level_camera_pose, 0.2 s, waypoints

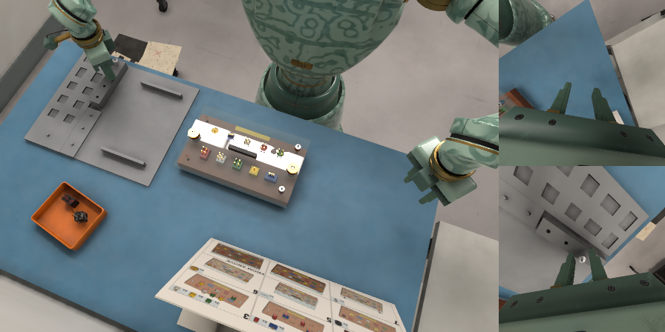R -376 797 607, 0 100 0, -47 -1 88, 26. L 332 708 248, 0 100 1, 47 1 -88, 40. Base. Camera 1671, -1 92 39, 100 1 0
R406699402500600500453499588026 L583677312500600501547501412040 B500500500

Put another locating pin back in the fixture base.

R406699402500600501452499588000
